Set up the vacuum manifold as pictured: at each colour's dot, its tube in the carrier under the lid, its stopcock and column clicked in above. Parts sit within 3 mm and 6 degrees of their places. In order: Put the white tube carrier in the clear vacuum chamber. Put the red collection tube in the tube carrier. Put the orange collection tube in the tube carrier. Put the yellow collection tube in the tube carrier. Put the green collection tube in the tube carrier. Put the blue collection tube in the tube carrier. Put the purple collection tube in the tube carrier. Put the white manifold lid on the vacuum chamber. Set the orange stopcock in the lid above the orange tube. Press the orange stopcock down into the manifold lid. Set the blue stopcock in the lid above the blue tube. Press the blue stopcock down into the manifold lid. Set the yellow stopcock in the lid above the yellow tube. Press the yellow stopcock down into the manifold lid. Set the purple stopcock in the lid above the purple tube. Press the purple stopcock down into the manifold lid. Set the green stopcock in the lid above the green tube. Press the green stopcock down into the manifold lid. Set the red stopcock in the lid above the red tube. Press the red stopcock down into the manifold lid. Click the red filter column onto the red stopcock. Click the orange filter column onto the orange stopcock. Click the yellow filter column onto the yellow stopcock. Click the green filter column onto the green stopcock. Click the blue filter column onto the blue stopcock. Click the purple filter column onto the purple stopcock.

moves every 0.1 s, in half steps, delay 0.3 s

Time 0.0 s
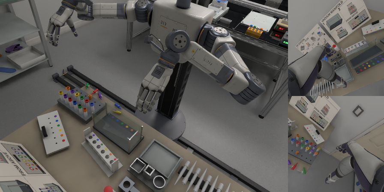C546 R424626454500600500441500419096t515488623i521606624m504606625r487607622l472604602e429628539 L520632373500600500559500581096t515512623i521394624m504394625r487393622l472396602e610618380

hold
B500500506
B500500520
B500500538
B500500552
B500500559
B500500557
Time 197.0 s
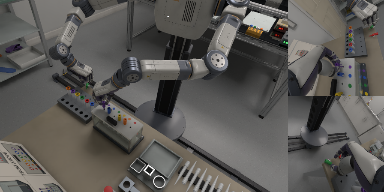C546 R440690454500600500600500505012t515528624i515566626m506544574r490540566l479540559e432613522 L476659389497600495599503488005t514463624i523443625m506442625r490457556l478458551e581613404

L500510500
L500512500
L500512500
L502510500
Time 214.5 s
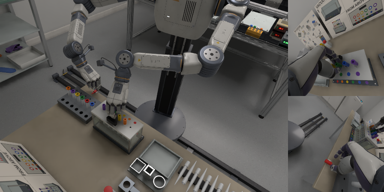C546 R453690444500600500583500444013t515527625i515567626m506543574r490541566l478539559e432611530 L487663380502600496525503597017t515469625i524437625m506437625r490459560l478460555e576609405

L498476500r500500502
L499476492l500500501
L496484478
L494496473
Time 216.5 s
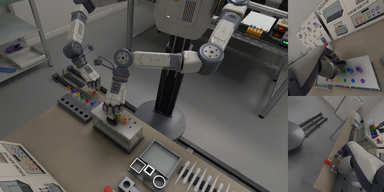C546 R453690444500600500583500444013t515527625i515567626m506543574r490541566l478539559e432611530 L486659376502600496525503597021t514474625i523437625m506438625r490460566l479461560e575607404

R500504500
R498516502 Lt500499500
R498528502
R498530502
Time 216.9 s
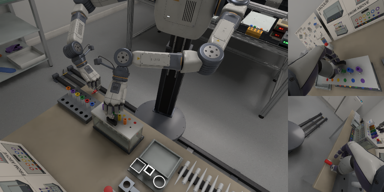C546 R453690444500600500583500444013t515527625i515567626m506543574r490541566l478539559e432611530 L486659376502600496525503597017t515470625i523437625m506438625r490460566l479461560e575606404

R498526500
R500522500
R502518500
R500510500
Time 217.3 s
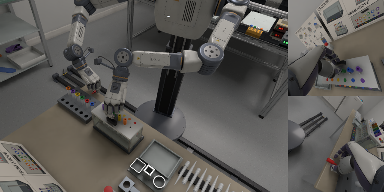C546 R453695444500600500583500444013t515527625i515567626m506543574r490541566l478539559e432614529 L486659376502600496525503597017t515469625i523437625m506438625r490460566l479461560e575606404

R500504500
hold
Ri499499500
Rt500501499
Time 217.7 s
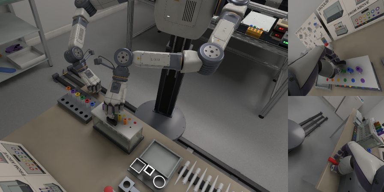C546 R453697444500600500583500444013t515527625i515567626m506543574r490541566l478539559e433615528 L486659376502600496525503597016t515469625i523437625m506438625r490460566l479461560e575606404

Rt500506500i500494500
hold
Ri501493500
Rt500505500i501493500
Rt500506500i501493500
Rt500502499i501495499
Rt500506498i501492497m500500499
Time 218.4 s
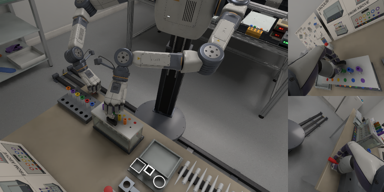C546 R453697444500600500583500444006t515532625i515562626m506544574r490541566l478539559e433616528 L486659376502600496525503597016t515469625i523437625m506438625r490460566l479461560e575606404

Rt501509497i502489496m500500497r500500497l501500498
Ri501491497
Rm500500497l501500497
Rm500500497r500500497
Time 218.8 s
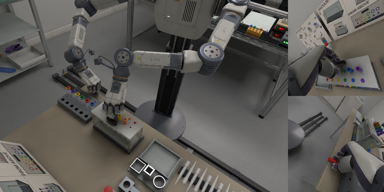C546 R453697444500600500583500444004t515533625i516560626m506544574r490541566l478539559e433616528 L486659376502600496525503597016t515469625i523437625m506438625r490460566l479461560e575606404

Rm500500497l500501498
hold
R498500502m500500498r499501498l500501499 Lt500505500i500496500m500495500
R498478498
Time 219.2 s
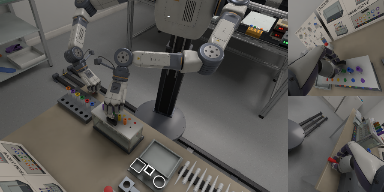C546 R453697444500600500583500444002t515534625i516559626m506544570r490540562l479539556e433616528 L486659376502600496525503597016t515469625i523437625m506438625r490460566l479461560e575606404

R499450488504502500500 L498496502498502500500i500496500
R499426466510506497500t501509497i502491497l500500499 L495476510490508501500
R498418446517510493500m500500498r500501498l500501498 L490456519480518502500e509476487
R500416432521512490500m500500497 L481450533467528507500
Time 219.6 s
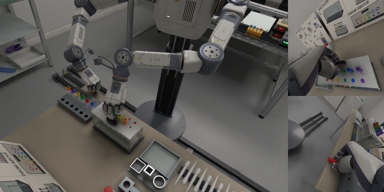C546 R453695444500600500583500444002t515534625i516558626m506544568r490541560l479540555e433615528 L486659376502600496525503597024t515473625i523434625m506434625r490460566l479461560e575606404

R498420426523512490500i501491497r500501498l500501498 L477456540459536511500
R498424424525512490500m500501498 L474466546455540514500
R499426420525512490500 L470468548453540516500
R499428418523512488500 L470474548454540520500
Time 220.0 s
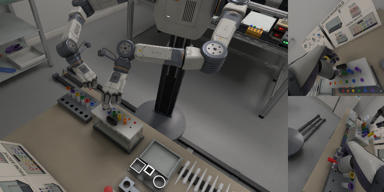C546 R453679433506599511579503439002t515535624i517558626m506544565r490542558l478541553e432614521 L483651380497598479538520590026t515474625i523433625m506433625r490460566l479461560e577603402

R499430418523512488500e519484393 L468476548456542524500e515500493
R499432418523512488500 L468482546460542527500e514504495
R497434413521514488500t501510497i501490497m500500499r500501499l500500499 L464484543462542529500e512512499
R497438413521512488500 L461490539463540533500e508526505
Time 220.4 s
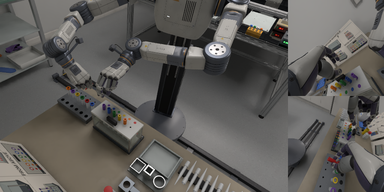C546 R452663418516595527574507433002t515535624i516558626m506545564r490542557l478542552e433615502 L476644389476585453556552565026t515474625i523433625m506433625r490460566l479461560e580603401

R497440413519512490500r500501499 L457492535467540535500e501528508
R500454428513508493500t501511497i502489497 L458502521476530526500e491524511
R500468446t501512496i502488496 L461508509485520517500
R500484472t501513496 L474508502
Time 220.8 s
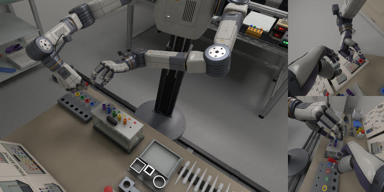C546 R452650401527588539569511428002t515535624i516558626m506545563r490543556l478542551e439609479 L468640397445562444555577531026t515474625i523432625m506433625r490460566l479461560e582605400

R499494490500500500500 L488502501
hold
hold
hold
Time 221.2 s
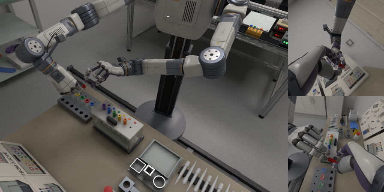C546 R452644392530586542567512427002t515535624i516558626m506545563r490543556l478542551e447602463 L461641399432551446550585517026t515474625i523433625m506433625r490460566l479461560e580609403

hold
hold
L500500498
hold
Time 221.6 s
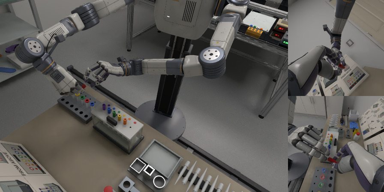C546 R452644392530586542567512427002t515535624i516558626m506545563r490543556l478542551e448602463 L461640399432551446550585517026t515474625i523433625m506433625r490460566l479461560e580609403

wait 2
L488508497494494502500t500493500i500505500m500505500e487522515
L478516494490488501500e477542530
L477518492492488501500t500493500i500505500m500505500e479544530
L483512489t500494500i500505500m500505500e488528519
L491508489t500495500i500505500m500505500e495514510
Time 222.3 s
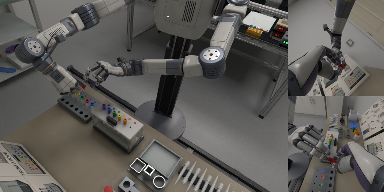C546 R452644392530586542567512427002t515535624i516558626m506545563r490543556l478542551e448602463 L460641398433550445549585517024t515473625i523433625m506434626r490460566l479461560e579610403

Lt500495500i500505500m500506500
Lt500499500i500506500m500506500
Rt503512496 Lt500496498i500502499m500501499
Lt501490497i499503499m500502498r500500498l500499499
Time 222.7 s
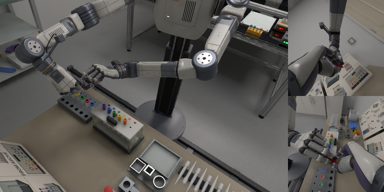C546 R452644392530586542567512427002t515535624i516558626m506545563r490543556l478542551e448602463 L457644396436547440548586516009t515465625i524440626m506441626r490460566l479461560e576616408

Lt502485495i499503498m500503497r500500497l501500497
Li499505498m500505497
R500500500 Li499506497m500506497r500500497l501499497
Li499507498r500500497l501499497
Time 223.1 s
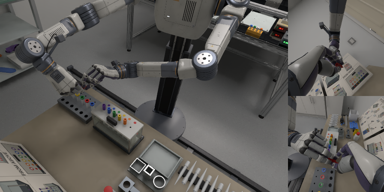C546 R452644392530586542567512427002t515535624i516558626m506545563r490543556l478542551e448602463 L457643396436547440548586516007t515464625i524442626m506443626r490460566l478461559e576616408

hold
Lr500500497l500500498
hold
Lr500499497l500500498
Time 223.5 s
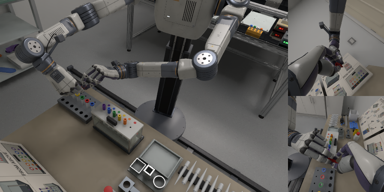C546 R452644392530586542567512427002t516535624i516558626m506545563r490543556l478542551e448601463 L457644396436547440548586516005t515462624i524442625m506443625r490460562l479460556e576616408

hold
hold
L500500502r500499498l500499499
hold
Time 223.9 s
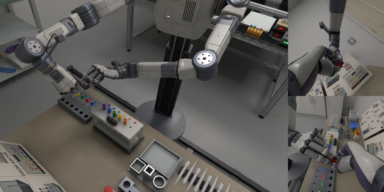C546 R452644392530586542567512427002t515535624i516558626m506545563r490543556l478542551e448601463 L457644396436547440548586516005t515462624i524443626m506443625r490460559l479460553e576616408

L498500502
Lr499499499l500499499
hold
hold
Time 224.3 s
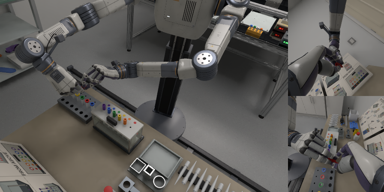C546 R452644392530586542567512427002t515535624i516558626m506545563r490543556l478542551e448601463 L457644396436547440548586516005t515463624i524443626m506443625r490458556l478459552e576616408

Rt501506498i501494498
Rt499500500i500499500
Rt500498500i500502500
Rt500496500i499504500
Rt501493500i499509499m500500502r500499502l500500501
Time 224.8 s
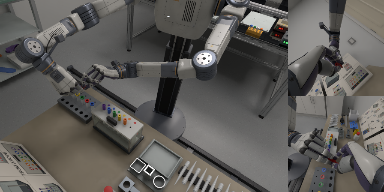C546 R452644392530586542567512427002t515534624i516558626m506545563r490543556l478542551e448601463 L456644396436547440548586516005t515463624i524443625m506443625r490458556l478458551e576617408

Rt501492500m500499506r500498506l500500503
Rt500497500i499505500m500499504r500499504l501499503
Ri500501500m500499507r500497504l501498505
Rr500498504l501499503
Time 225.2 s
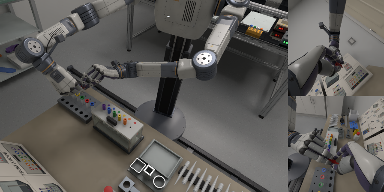C546 R452644392530586542567512427009t515530624i515562626m506545563r490543557l478542551e448601463 L456643397436547440548586516005t516462624i524443626m506443625r490458556l478458551e576617408

Rt500501500m500500505r500499505l500500503
Rl500500502
Rm500500502
hold
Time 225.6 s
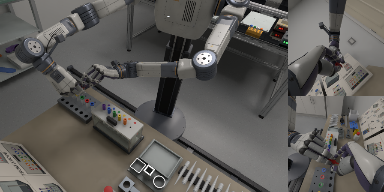C546 R452644392530586542567512427014t515527624i515567625m506544571r490540563l478540556e448602463 L456643396436547440548586516005t516462624i524443626m506443625r490458556l478458551e576617408

R498496498l501500501 L506498500
R491478491 L528490506502496496500e529516492
R485460487498500502500 L547480510504492494500e545518488
R484464505494508505500l500499501 L550482504511486491500i498507497m500505498r500499500
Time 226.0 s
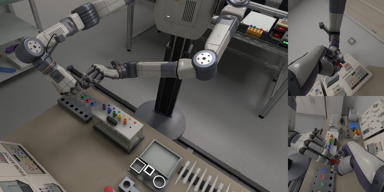C546 R452644392530586542567512427013t515527624i515567625m507543574r490540566l478540558e448602463 L456643396436547440548586516005t516462624i524443626m506443625r490458556l478458551e576617408

R484482529489514509500 L541488491513480489500
R480496549487518511500 L529496488515478487500
R480498551485520511500 L523498488515478487500
R482502553485522513500 L530498482517476487500
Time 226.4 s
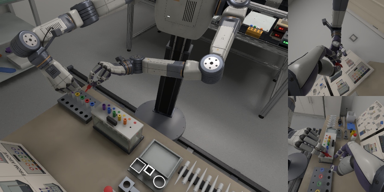C546 R450638391529588538564512424013t515527624i515567625m507543574r490540566l479539559e447598462 L465641397442553438550583524005t516462624i524443625m506443625r490457556l478458551e582619406

R487512563480528520500 L540500473523468486500
R487522579478536526500 L547502464529462484500e494494500
R487534591475540530500 L549504462536458483500e490494501
R486548599475544536500 L556506454541452483500e488490499
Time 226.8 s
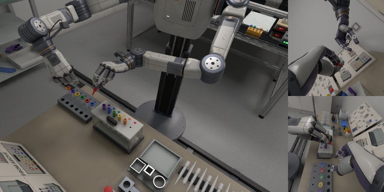C546 R445639401525593525552509415013t515527624i515567625m507544574r490540566l479539560e435604483 L471641394458565437552575541005t516462624i524443625m506443625r490457556l478458551e583619406

R493554584479538532500 L560512449545448486500e488490499
R499552556486524521500 L563514443547446490500e488492501
R502536526493512509500 L561518439549446494500e490498503
R499520508 L559524439550446500500e492504505
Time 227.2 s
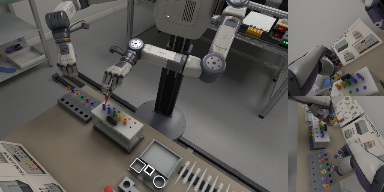C546 R442647418506600505524503403013t515527624i515567625m507544574r490540566l479539560e428602516 L483643385484583447542554573005t516462624i524443625m506443625r490457556l478458551e582618406

L557532440548446504500e498506504
L557538444546448508500
L550544454537456509500
L537548467524472506500
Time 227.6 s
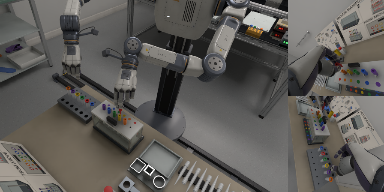C546 R442653423500600500515500401013t515527624i515567625m507544574r490540566l479539560e427598528 L496647375501597476512524596005t516462624i524443625m506443625r490457556l478458551e581618406

L520538482510488503500
L507520493
R500500500
hold
